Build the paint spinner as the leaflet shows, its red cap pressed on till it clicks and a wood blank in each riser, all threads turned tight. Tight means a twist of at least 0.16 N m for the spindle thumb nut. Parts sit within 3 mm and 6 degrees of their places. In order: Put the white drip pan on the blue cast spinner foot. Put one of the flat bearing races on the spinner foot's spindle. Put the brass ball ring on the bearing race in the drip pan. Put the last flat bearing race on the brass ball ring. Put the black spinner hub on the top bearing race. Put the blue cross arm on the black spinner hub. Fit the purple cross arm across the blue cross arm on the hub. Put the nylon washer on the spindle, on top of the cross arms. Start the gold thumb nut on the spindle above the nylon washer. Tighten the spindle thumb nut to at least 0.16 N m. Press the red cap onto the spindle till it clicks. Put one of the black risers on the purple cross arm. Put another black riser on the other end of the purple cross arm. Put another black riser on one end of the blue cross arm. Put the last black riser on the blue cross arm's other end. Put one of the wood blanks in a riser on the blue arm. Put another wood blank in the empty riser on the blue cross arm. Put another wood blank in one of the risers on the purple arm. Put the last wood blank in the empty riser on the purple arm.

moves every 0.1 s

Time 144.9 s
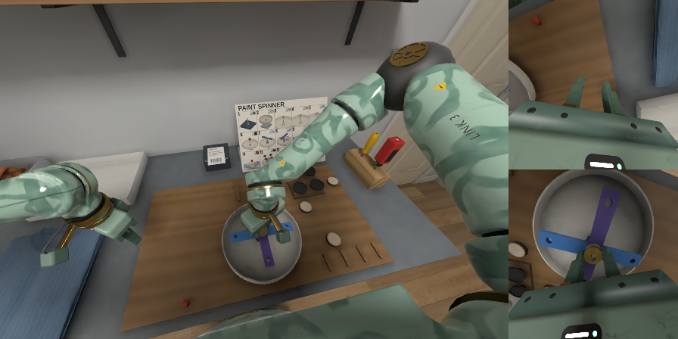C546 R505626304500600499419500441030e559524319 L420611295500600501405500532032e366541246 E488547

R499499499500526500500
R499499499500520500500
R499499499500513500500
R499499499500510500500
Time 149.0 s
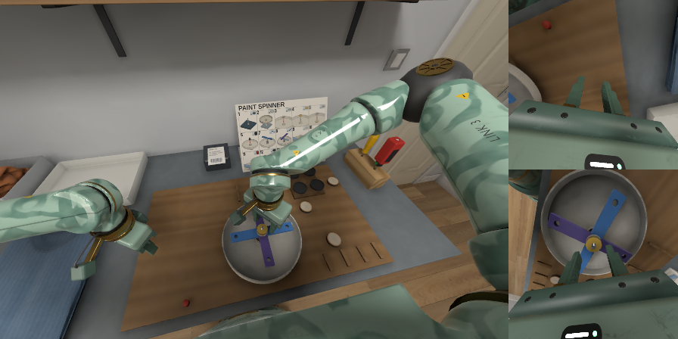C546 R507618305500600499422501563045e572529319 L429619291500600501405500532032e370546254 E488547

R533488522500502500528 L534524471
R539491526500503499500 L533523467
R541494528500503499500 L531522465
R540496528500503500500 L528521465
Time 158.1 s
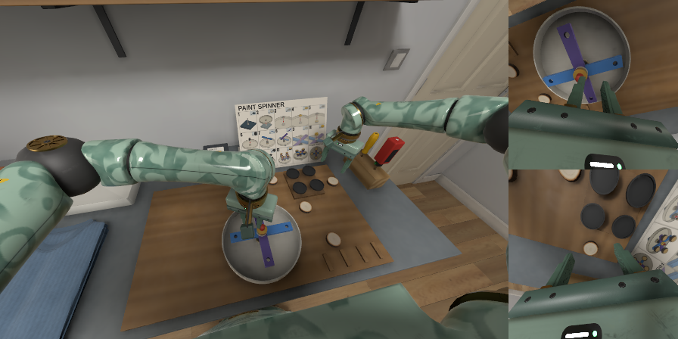C546 R574621366500600498434501575073e606536305 L497612305500600501405500531030e427547296 E488547

R471526524 L452493500500497500540
R473526523 L450495499499497500500e453499485
R476525521 L450497499499497500500
R482522515 L450499500500497501500
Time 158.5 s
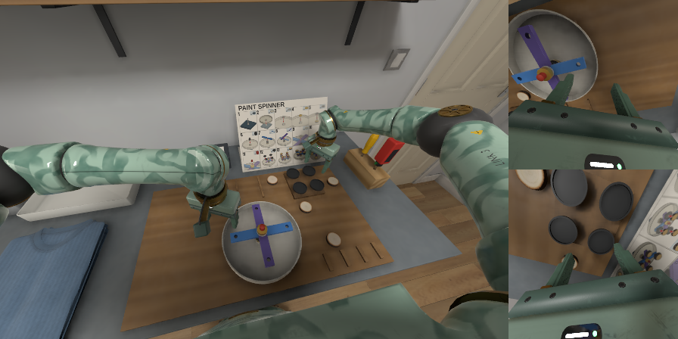C546 R563632375500600498434501575073e589545314 L475610306501600501403501526070e407546290 E488547

R490516509 L450499500500497501500
R496508504 L450499499499497500500
L450500499499497500500
L450501500500497501500
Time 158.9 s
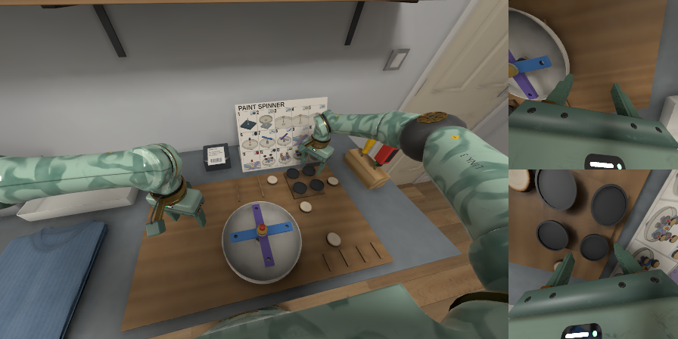C546 R561636377500600499434501575073e584549316 L456610306501600501403501522070e388545278 E488547

L450501500500498501500
L451501500500497500500
L451501500500497500500
L453501500500497501500
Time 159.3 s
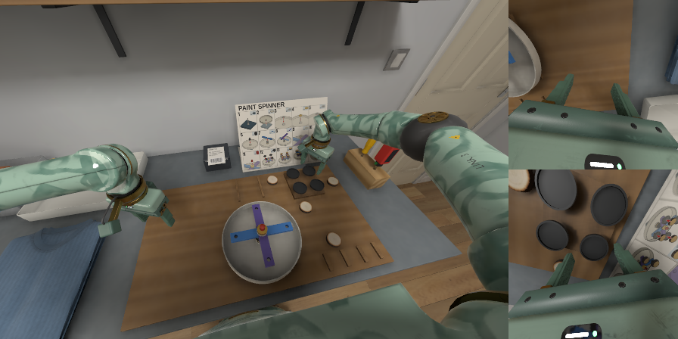C546 R561636377500600499434501575073e585549316 L431611307501600501402501518070e375545262 E488547

L456501500500497501500
L466501500
L477501500500499501500
L489500500
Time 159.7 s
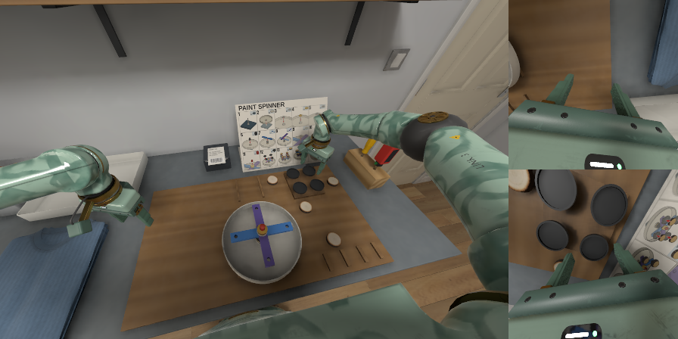C546 R561636377500600499434501575073e585549316 L417611307501600501401500515070e369545253 E488547

hold
L500500500
hold
R500501500
R499508500
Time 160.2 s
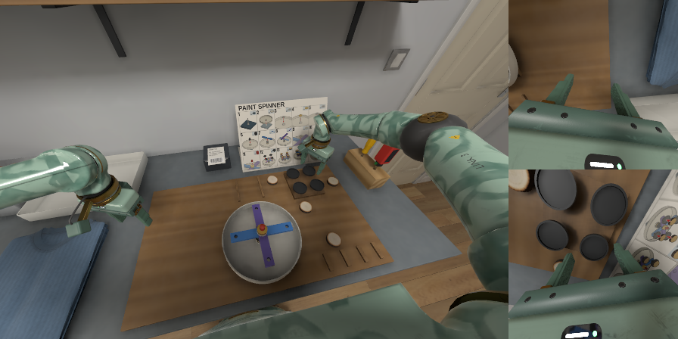C546 R561636377500600499434501575073e584549316 L417612307500600501401500515070e369545252 E488547

R499516500
R499516500
R499511500500500500500
R500505500
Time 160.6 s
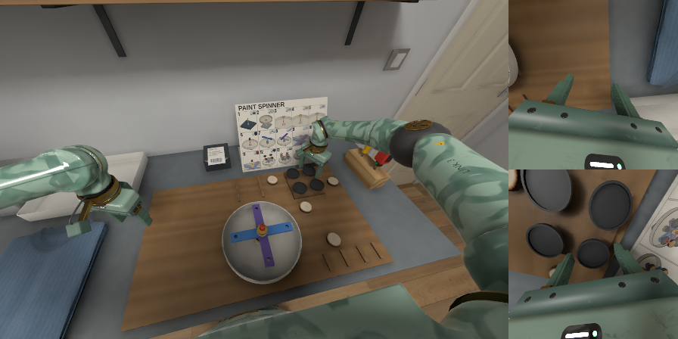C546 R561642377500600499434501575073e581554316 L417612307500600501401500515070e369545252 E488547

hold
hold
R500500499500500500470
hold
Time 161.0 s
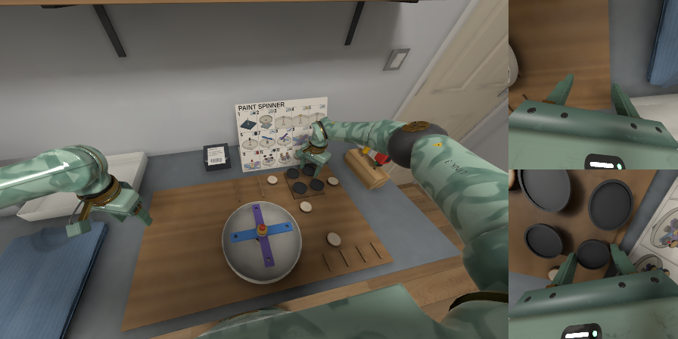C546 R561643377500600499434501575056e581554316 L417612307500600501401500515070e369545252 E488547

hold
hold
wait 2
R500488500
R500475499
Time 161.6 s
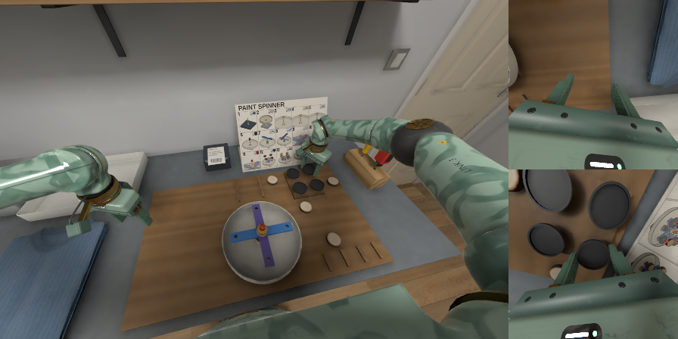C546 R561639377500600499434501575055e582553316 L417612307500600501401500515070e369545252 E488547

R498466495
R494462488500501500500
R488464477
R483470467499502500500
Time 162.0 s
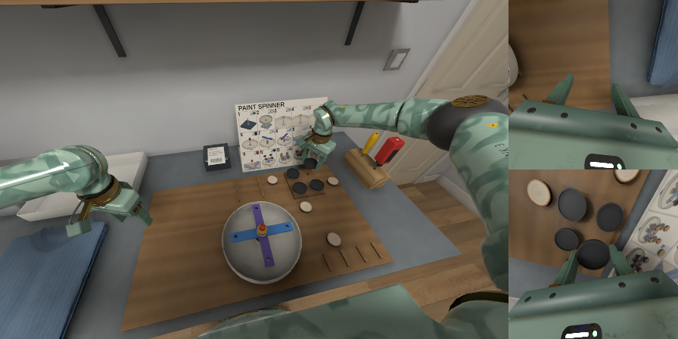C546 R557624370501600500435500576055e591541314 L417612307500600501401500515070e369545252 E488547

R479476460499503500500
R477482457
R476486455499502500500
R476489455499503500500
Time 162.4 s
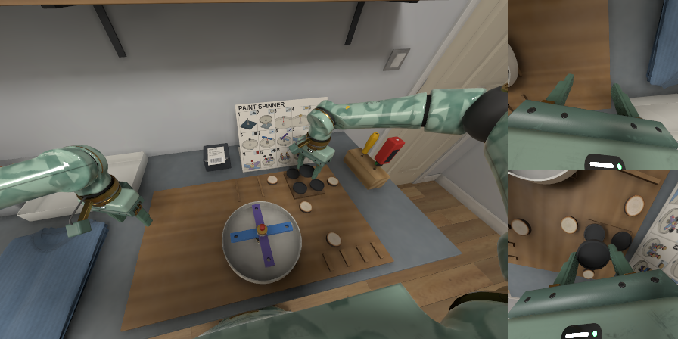C546 R547616352501600500438501578055e598534310 L417612307500600501401500515070e369545252 E488547

R476492454499503500500
R475494454499502501500
R475495454499502501500e497494501
R475496453499503500500
